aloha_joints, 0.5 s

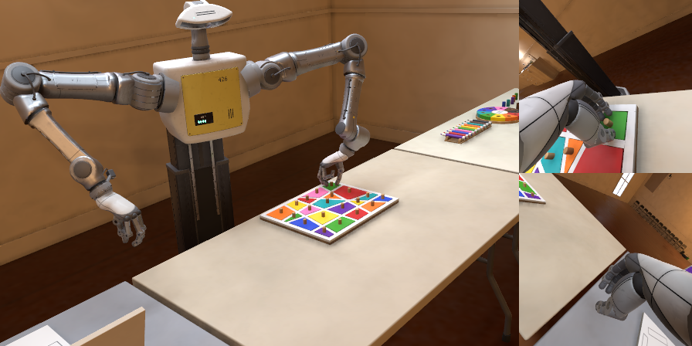R joints 81 104 -127 129 39 -8 39, 456 -427 191, 0 0 -100, 82 57 0, 23, tips 15 31 134, 26 70 135, 7 70 135, -11 43 71. L joints 6 101 -70 126 111 -42 -125, 133 483 37, 0 0 -100, 59 80 0, 25, tips 15 -30 134, 26 -71 136, 6 -70 136, -11 -43 71. Torso joints 762. Base. Camera 1877 -702 892, -84 41 -35, 46 88 -7
[0.112, 1.769, -1.226, 2.202, 1.938, -0.725, -2.179, 0.24, 0.015, -0.030, 0.134, 0.026, -0.071, 0.136, 0.006, -0.070, 0.136, -0.011, -0.043, 0.071, 1.414, 1.816, -2.210, 2.245, 0.676, -0.146, 0.689, 0.22, 0.015, 0.031, 0.134, 0.026, 0.070, 0.135, 0.007, 0.070, 0.135, -0.011, 0.043, 0.071, 0.762, 0.000, 0.000, 0.000]

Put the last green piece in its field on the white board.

[0.144, 1.874, -1.184, 2.283, 2.024, -0.760, -2.192, 0.23, 0.015, -0.030, 0.134, 0.026, -0.071, 0.136, 0.006, -0.071, 0.136, -0.011, -0.043, 0.071, 1.414, 1.816, -2.210, 2.244, 0.676, -0.146, 0.689, 0.22, 0.015, 0.031, 0.134, 0.026, 0.070, 0.135, 0.007, 0.070, 0.135, -0.011, 0.043, 0.070, 0.762, 0.000, 0.000, 0.000]
